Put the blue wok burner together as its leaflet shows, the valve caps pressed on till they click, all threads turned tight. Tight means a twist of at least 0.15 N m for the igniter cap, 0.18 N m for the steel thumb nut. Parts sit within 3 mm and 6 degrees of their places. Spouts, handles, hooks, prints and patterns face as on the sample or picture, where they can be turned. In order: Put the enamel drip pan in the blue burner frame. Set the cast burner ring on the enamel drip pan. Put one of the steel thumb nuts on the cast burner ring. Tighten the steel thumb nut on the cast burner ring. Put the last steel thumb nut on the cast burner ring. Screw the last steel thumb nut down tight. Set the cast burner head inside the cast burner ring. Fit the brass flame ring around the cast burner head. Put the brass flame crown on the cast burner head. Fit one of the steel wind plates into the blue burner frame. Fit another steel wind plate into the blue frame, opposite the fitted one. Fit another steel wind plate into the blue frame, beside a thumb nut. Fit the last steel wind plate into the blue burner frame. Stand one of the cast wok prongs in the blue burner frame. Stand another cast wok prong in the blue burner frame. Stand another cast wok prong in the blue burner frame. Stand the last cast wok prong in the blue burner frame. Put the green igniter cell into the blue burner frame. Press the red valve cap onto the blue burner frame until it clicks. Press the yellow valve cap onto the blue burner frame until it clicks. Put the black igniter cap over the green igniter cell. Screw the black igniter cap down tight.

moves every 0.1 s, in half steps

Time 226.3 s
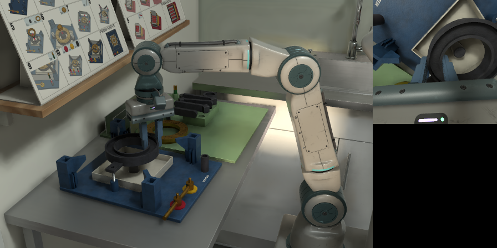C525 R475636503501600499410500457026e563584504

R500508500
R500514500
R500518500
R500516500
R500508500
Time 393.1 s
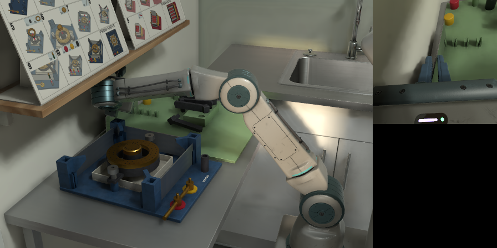C525 R446640575504554584597517484009e531602516

hold
R499498502
R499494502
R500490500
R500486500
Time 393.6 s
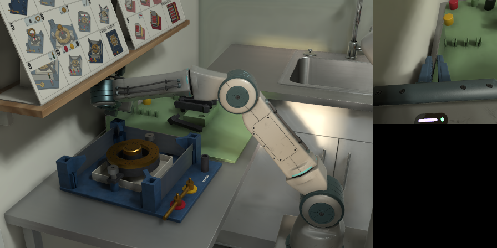C525 R446639575505554584597517483009e531602516

hold
hold
R499496497
hold
R499494497
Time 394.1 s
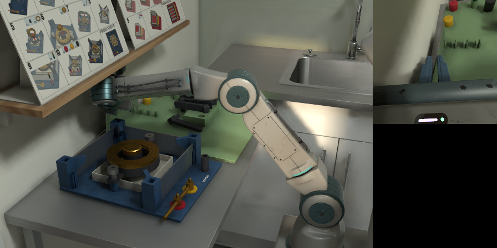C525 R446638576505554584597517483009e531602516

R499492497502494501500
R499490497504494499500
R498490499507494498500
R498490499507494498500
R499490497
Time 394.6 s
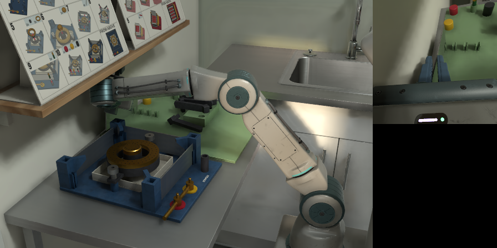C525 R446637575506551586597516484009e530602515

R499490497
hold
R500498500500496500497
hold
hold
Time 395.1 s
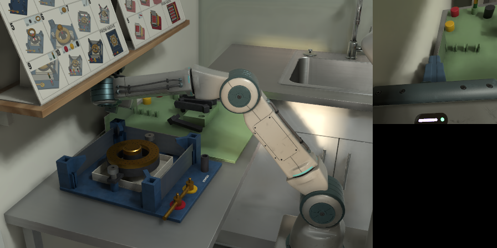C525 R446635575504550586598517486000e531602515

hold
hold
hold
hold
R500502500
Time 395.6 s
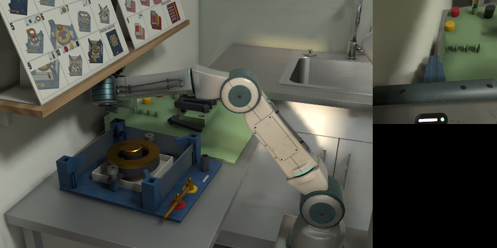C525 R446635575504550586598517486000e531601515

Re500486500
Re497474501
Re497468501
Re497472501
R500500500e497476501
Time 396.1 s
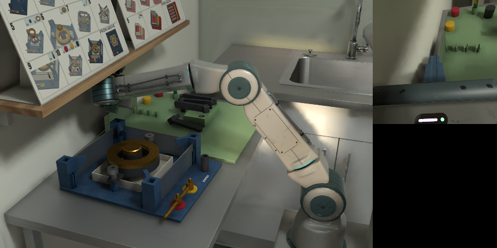C525 R446635575504550586598517486000e531596515

R500498500e497482501
hold
hold
hold
hold
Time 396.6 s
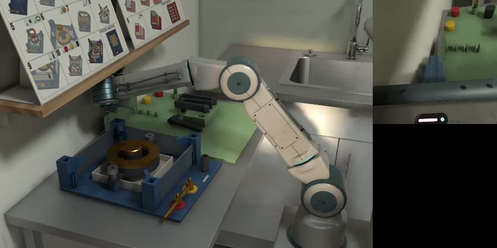C525 R446635575504550586598516486000e531593515

R501498503500500506500
R502498507498502514500
R505498512498504520500
R506500514497504524500
R507498517497504530500
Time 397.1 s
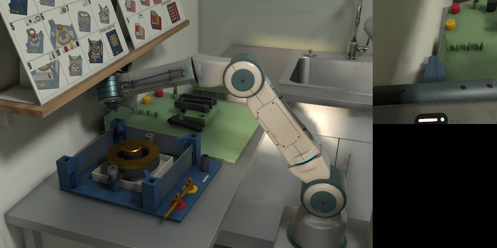C525 R446635577499552585594529484000e534591516

R509496519495506534500
R509496519495506536500
R508498521495504536500
R511498526493502536500
R512498529489498534500
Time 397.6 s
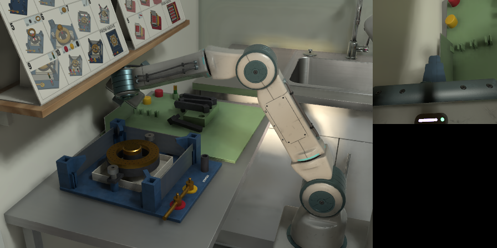C525 R449635583485554583579557477000e543586517

R516496535487492534500
R516498536487490534500
R517498539486490531500
R515500538485486529500
R515502538483480522500
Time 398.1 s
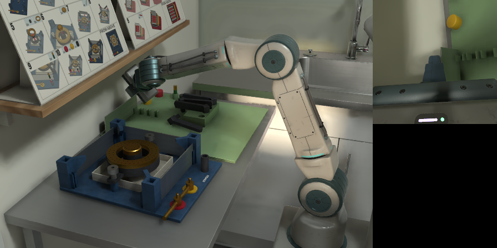C525 R453634593461556573561575474000e555580519

R513506538479476512500
R511506537477472507500
R512506535477470507500
R507512530478470510500
R502520520479472508500
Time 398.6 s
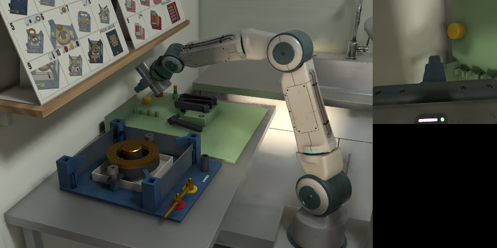C525 R456636602440564549559576474000e565580529

R498528508481476507500
R494530498484480505500
R493526496489486503500
R495520496491490501500
R495510490
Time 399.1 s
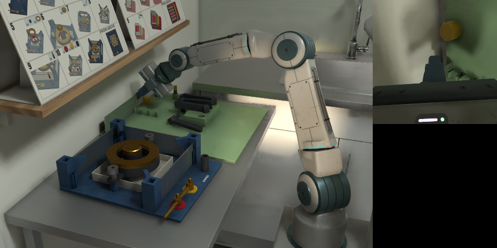C525 R454643603431566529561575473000e570584543

R495504488
R493500481
R493500483
R490500478
R489500475
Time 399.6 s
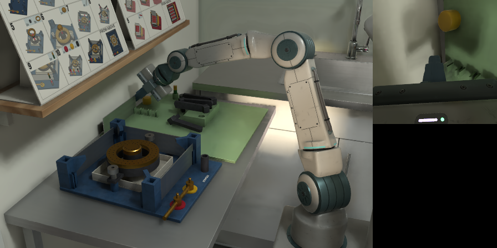C525 R453643599431566529561575473000e569583541

R490500478
R490500478
R493502483
R495500490
R497500495
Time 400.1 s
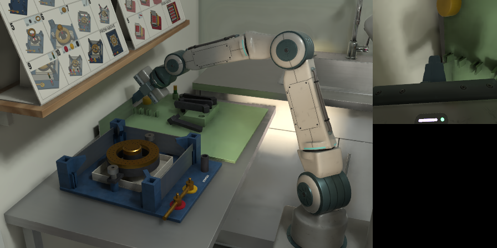C525 R451643594431566529561575473000e568582538

hold
hold
hold
R503496503496494501500
R509492505491488503500
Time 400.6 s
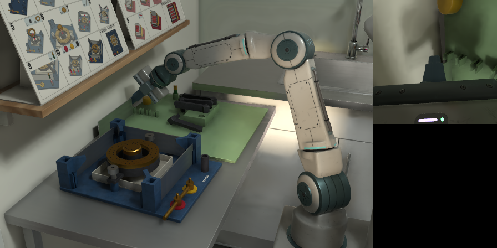C525 R451643593430567527561574473000e568583539

R513486511484482505500
R515480507481478507540
R510484501477476507540
R506490489473476504540e524542570
R500496485470476501514
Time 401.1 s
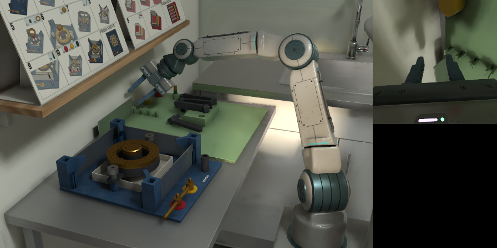C525 R454638593425566496564571471045e577590555

R499496483470476501500
R498496480470478501500
R500496481471480499500
R497498478471484493500
R493502475469488486500
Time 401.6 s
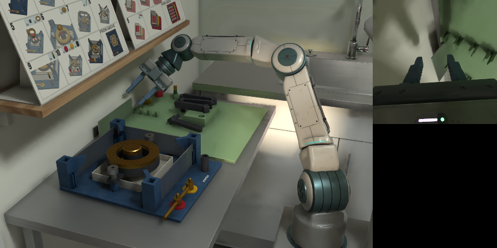C525 R453637588430562465571560464045e574601568

R490502472467492483500
R489502474467494483500
R489502474470494482500
R491500474470494482500
R493500477471496480500
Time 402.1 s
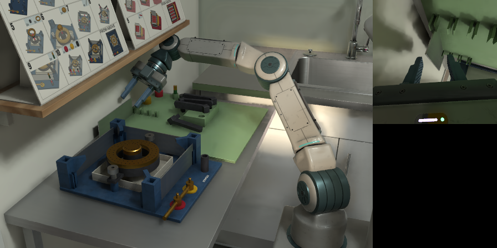C525 R451637581443560444582535455045e563609572

R495504482471500478500
R495504482471502478500
R495502482473502479500
R494504486477500480500
R495502488482500484500
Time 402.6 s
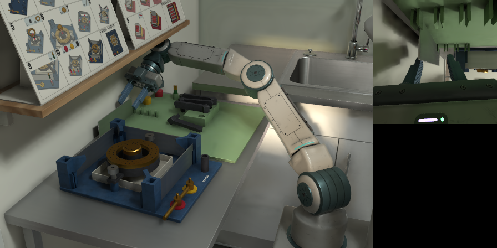C525 R450638577454555430586507449045e553616573

R499502491487500489500
R500500494490500493500
hold
hold
R501498498500500500500
hold
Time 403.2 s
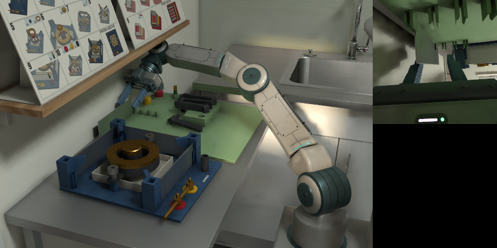C525 R449639576457553427586499449045e550618573

R500498500500500500497
R497500501
R496502501500502500497
hold
R500498500500500500497
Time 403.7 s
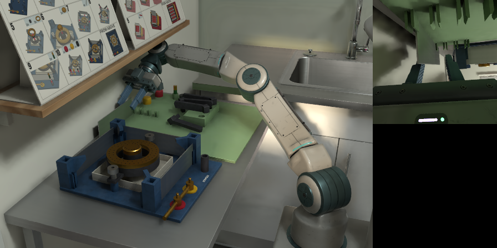C525 R449639576456553427585499448039e550618573

hold
R499500497500500500497
R500500500
R500500500500500500497
hold
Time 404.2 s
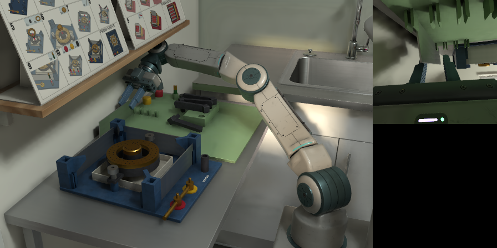C525 R449639576456553427586499448030e550618573

R500500500500500500497
hold
R500500500500500500497
hold
R500500500500500500497
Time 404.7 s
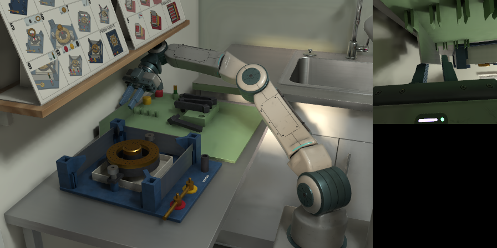C525 R449639576456553427586499448024e549618573

hold
R500498500500500500497
hold
R501500498500500500497
hold
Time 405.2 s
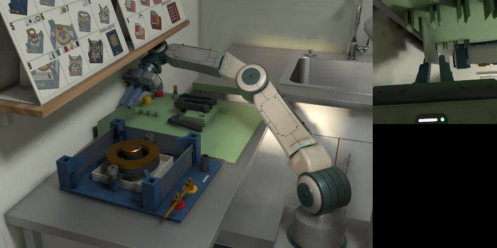C525 R449639576456553427586499448016e549618573

hold
R500500500500500500497
hold
R500500500500500500497
hold
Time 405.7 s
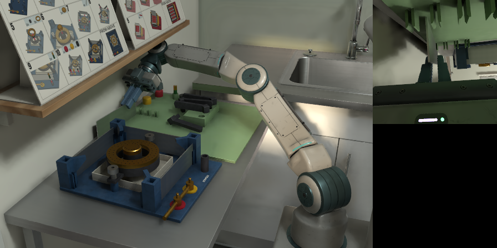C525 R449639576456553427586499448009e549618573

R503500499500500500497
hold
R506500495501500498497
hold
hold
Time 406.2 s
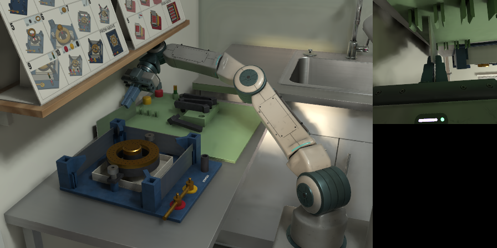C525 R448639576457553427586500450002e548619573

R501500498501506503500
R497500501503510505500
R494500505506514508506
R490500505507516511500
R492500506505514510500
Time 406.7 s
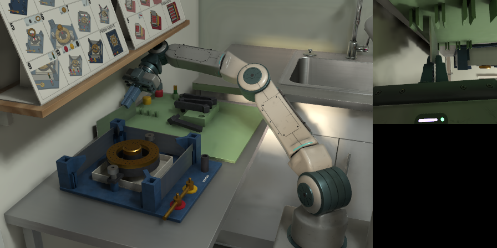C525 R448639576453553429585505447004e551618573

R492500506503510505506
R492500504
hold
hold
hold
R490500505
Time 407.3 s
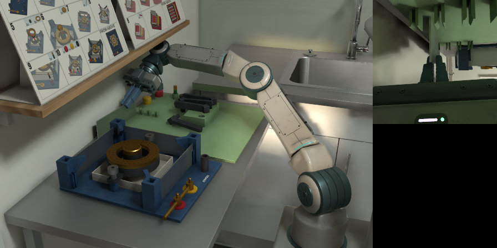C525 R448639576452552430584505446004e552617573

R488500505
R489496507
R490494505
R490490505
R490488505
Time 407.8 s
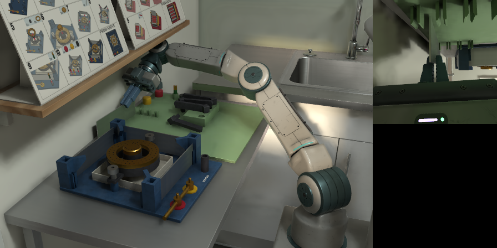C525 R447638576453554430585505447004e551617573

R492488506
hold
hold
hold
R492490506499506508500
R492486504501502511500
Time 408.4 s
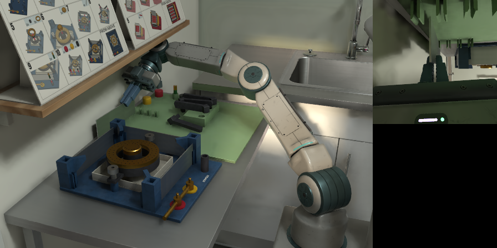C525 R447637576453553430585506448004e551617572

R494486500501498511500
R497488497503494511500
R500488494504494514500
R502490492504494514500
R505488491506496514500
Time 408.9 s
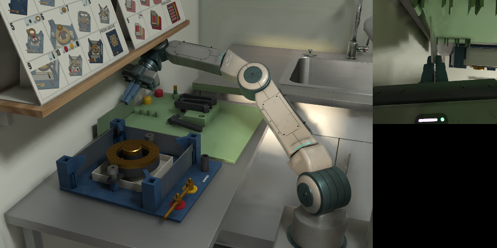C525 R448635575455552428588515455003e550617573

R509486490505498516506
R510484488506502521500
R512486489508506521500
R514486490509506519500
R516486490506504514500
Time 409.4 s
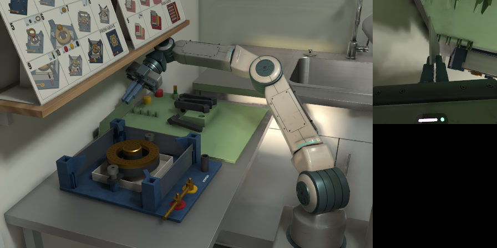C525 R449633573446550432584533458004e559612573

R516488490501504509506
R515488492
hold
hold
hold
hold
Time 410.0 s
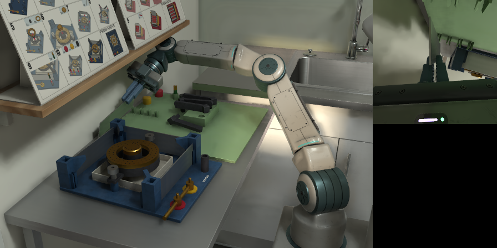C525 R449633573444550434583536457005e562611573

R509492497495498496500
R507492498493496489500
R503494499492496487500
R500496500492496487500
R495498503493498487506
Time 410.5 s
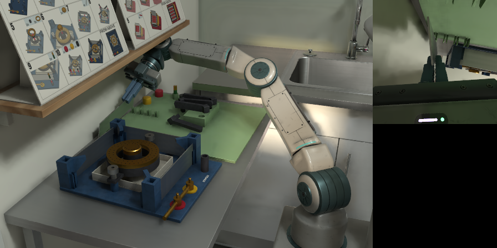C525 R449632572453552429588526460002e554614572

R492500504495498488500
R495502503499498491500
hold
R499500497500500500500
R498500499500500500506
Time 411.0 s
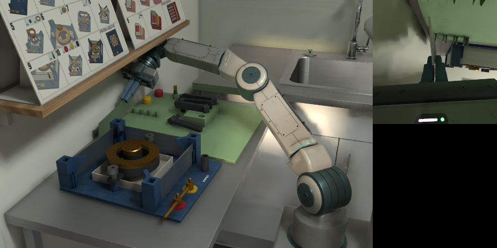C525 R448632573457553427590519461002e548617571

hold
hold
hold
hold
R501500498500500500490
R501498498497500501500
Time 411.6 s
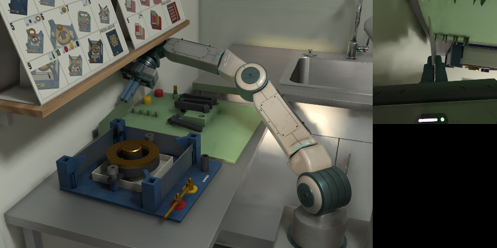C525 R448632573457554427590519461002e548617571

R499498497
R499494496495500503500
R499492496492500506500
R500494500491500508500
R501492498493500510500
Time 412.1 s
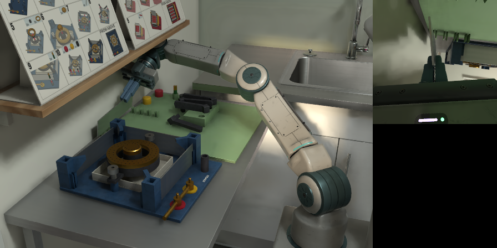C525 R448632572456549425590520461002e549618573

R502490494494500513500
R504488493497500516500
R505488491499500516500
R506488494500500515500
R505492497499500510500
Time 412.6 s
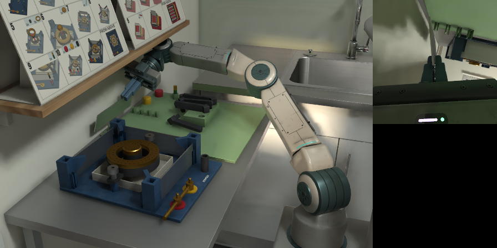C525 R449629570450541424586531460002e556616575

R503496499
R501498498499500502500
hold
hold
hold
Re494482486
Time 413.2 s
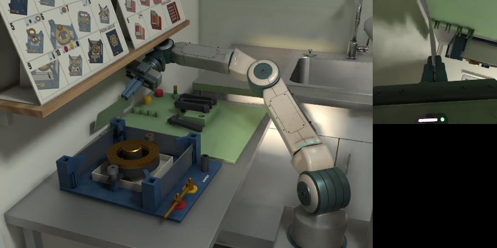C525 R449629570449539424585533460002e558616575

Re489470474
Re486470470
Re486476472
Re486478472
R500498500e484478472
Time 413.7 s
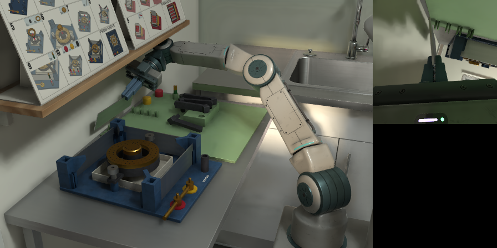C525 R449629570449539424585533460002e554609568

Re482480471
Re481484473
Re481486473
hold
R500498500
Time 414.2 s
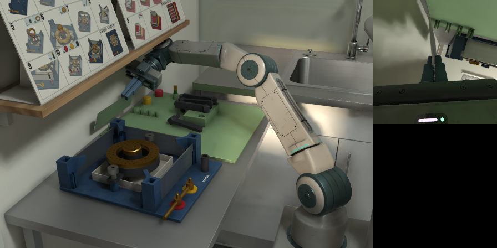C525 R449629570449539424585533460002e549605561

Re497498495
hold
hold
hold
hold
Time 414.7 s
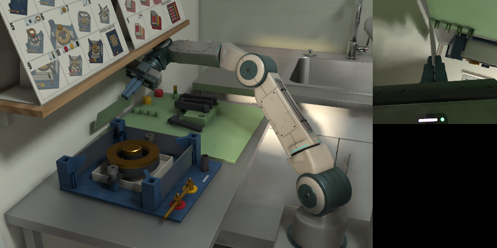C525 R449629570449539424585533460002e549604561

Re512508514
Re520512523
Re519514525
R500500500e517516524
R500500500e516516524
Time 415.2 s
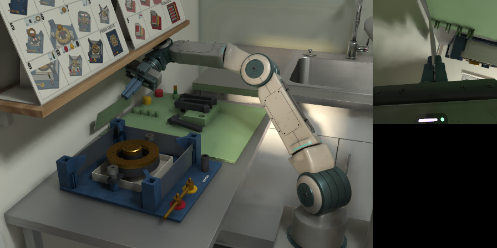C525 R449629570449540424585533460002e553607566

Re517514520
R502498494499506502500
R506496489499510502500
R510494480501516503500
R512494475501520503500
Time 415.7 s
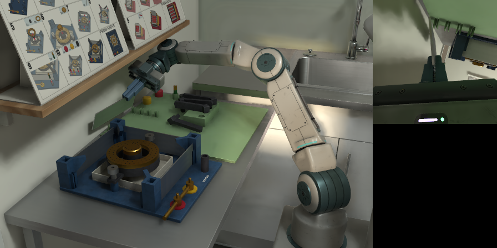C525 R451628567441539429581534452002e560603566

R515486465499526502500
R516480457499530502500
R519470445498534499500
R519464439497536497500
R519460433495536494500
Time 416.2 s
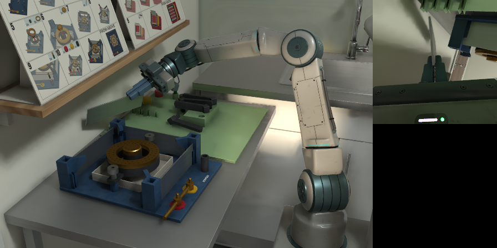C525 R455621554423539450563532429002e577584546

R517460428494534494500
R513462420492534491500
R510468415492532487500
R508476408490532484500
R507482406488532484500e483504310
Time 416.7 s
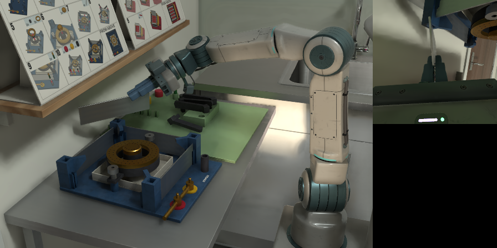C525 R459613531415546473540520410002e580573503

R504486401488532486500
R503490398489532488500
R502490394488532490500e501548345
R502492394488532492500e504560356
R502496396489532494500e508570368
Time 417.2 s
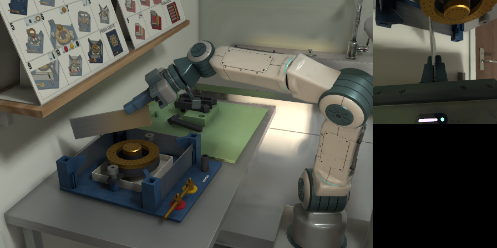C525 R460611504416554493512507401002e579584458

R501496398490534499500e512580376
R499498397492534504500e510590382
R498502399494536506500
R501506404495536509500
R501512412498534512500
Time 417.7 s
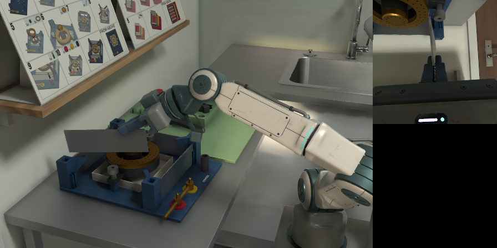C525 R460612477416550519479501402002e581609427

R500516429500530513500e492614426
R500520446500528513500e487604443
R501516465501522511500e494570467
R501510477502514507500e502540482
R501506492
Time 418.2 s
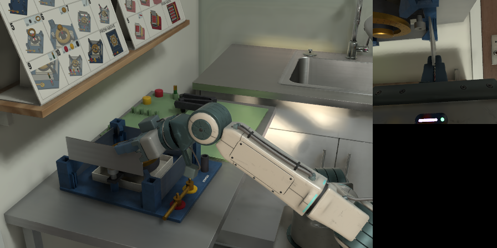C525 R460616465418543536459499409002e580632414

hold
R502498501499500502500
R500498500
hold
R499502502500502500500e504498501
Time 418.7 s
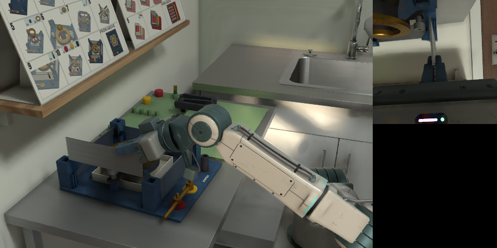C525 R460617465417543536459499409002e580632413

R499508502499502502500e512494502
R500512500e514492502
R502516501e515494500
R502520501
R500522500
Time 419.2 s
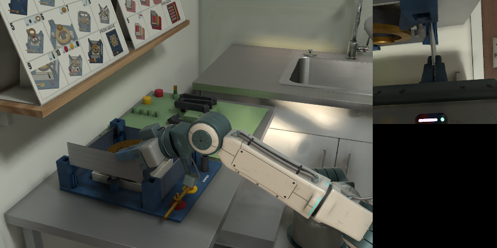C525 R460621465417543537459498409002e583631413

R500524500
R500524500
R500522500
R500522500
R502526501
